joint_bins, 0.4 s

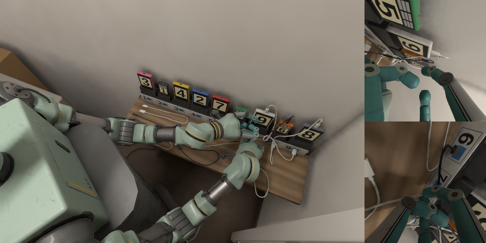R joints 24 1 -1 87 43 -84 2, 636 -157 848, 62 29 -73, 67 28 69, 10, tips 0 28 101, 5 1 140, -6 1 140. L joints 31 -8 -45 87 -10 -61 -76, 643 -121 1003, 93 -27 -26, 38 65 66, 10, tips 0 0 146, 16 -10 108, -17 -10 109. Torso joints 448. Base. Camera 239 -287 1705, 25 41 -88, 80 -59 -5

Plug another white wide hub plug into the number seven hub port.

128 128 128 128 128 128 128 22 128 128 128 128 128 128 128 128 128 128 128 128 128 128 128 128 18 128 128 128 128 128 128 128 128 128 128 128 128 128
